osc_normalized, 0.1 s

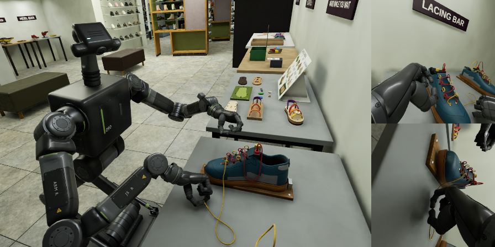R 530 -157 15, 57 -38 -72, 55 84 -1, 0, tips 18 37 106, 24 52 108, 7 45 63, -11 43 56, -22 42 51. L 571 83 150, 21 -83 -51, -91 1 -41, 4, tips 18 -33 107, 18 -61 108, 6 -43 74, -10 -40 66, -21 -39 59. Base. Camera 668 -660 607, -31 82 -47, 94 32 -6

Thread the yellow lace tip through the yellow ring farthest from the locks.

[0.006, -0.005, -0.014, 0.093, 0.151, -0.007, 1.00, -0.001, -0.009, 0.001, 0.007, 0.011, 0.001, 0.000, 0.000, 0.000, 0.000, 0.000, 0.000, 0.000, 0.000, 0.000, 0.000, 0.000, 0.000, 0.000, 0.000, 0.000, 0.91, 0.000, 0.000, 0.000, 0.000, 0.000, 0.000, 0.000, 0.000, 0.000, 0.000, 0.000, 0.000, 0.000, 0.000, 0.000, 0.000, 0.000, 0.000]
